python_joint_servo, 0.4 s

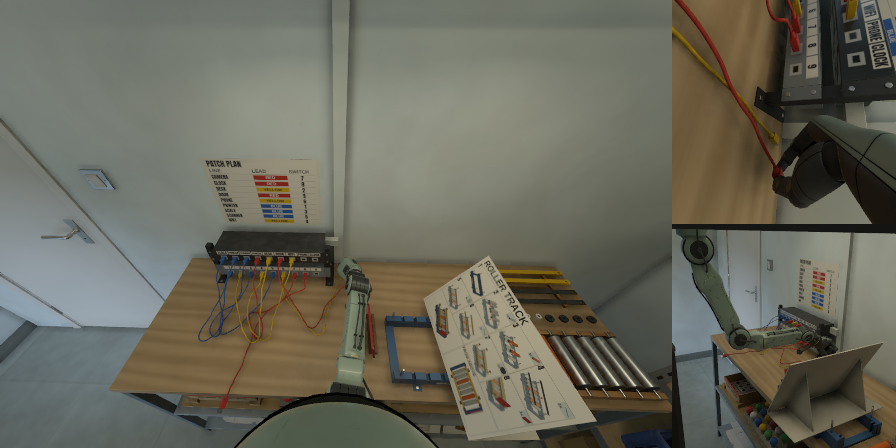R joints 8 16 76 14 -38 -75, 755 -89 45, 49 -49 -72, 71 70 0, 0, tips 19 43 148, 23 71 151, 8 52 78, -14 50 70. Torso joints 763. Base. Head 0 41. Camera 115 0 901, 75 0 -66, 0 -100 0
arm.servo_j([0.146, 0.278, 1.333, 0.238, -0.671, -1.305])
arm.gripper.move(0.000)
arm.move_thumb(0.019, 0.043, 0.148)
arm.move_index(0.023, 0.071, 0.151)
arm.move_middle(0.008, 0.052, 0.078)
arm.move_ring(-0.014, 0.050, 0.070)
torso.move(0.763)
base.move(0.000, 0.000, 0.000)
head.move(0.004, 0.722)

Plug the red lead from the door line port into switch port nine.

arm.servo_j([0.159, 0.181, 1.515, 0.381, -0.793, -1.475])
arm.move_thumb(0.024, 0.067, 0.138)
arm.move_index(0.026, 0.043, 0.139)
arm.move_middle(0.008, 0.054, 0.076)
arm.move_ring(-0.014, 0.052, 0.067)
